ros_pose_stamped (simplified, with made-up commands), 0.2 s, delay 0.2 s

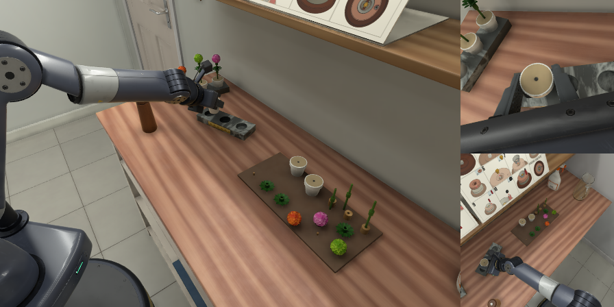R 426 580 76, 22 74 -64, 96 -29 -1, 42. Base. Camera 653 -194 568, -17 73 -66, 98 19 -4
pose: {position: {x: 0.4256, y: 0.5800, z: 0.0758}, orientation: {x: -0.728, y: -0.538, z: -0.339, w: 0.256}}
gripper: {position: 0.0419}
base: {forward: 0.0000, left: 0.0000, turn_left: 0.000}

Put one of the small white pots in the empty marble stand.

pose: {position: {x: 0.4049, y: 0.5970, z: 0.0688}, orientation: {x: -0.723, y: -0.551, z: -0.332, w: 0.250}}
gripper: {position: 0.0393}
base: {forward: 0.0001, left: 0.0000, turn_left: 0.000}
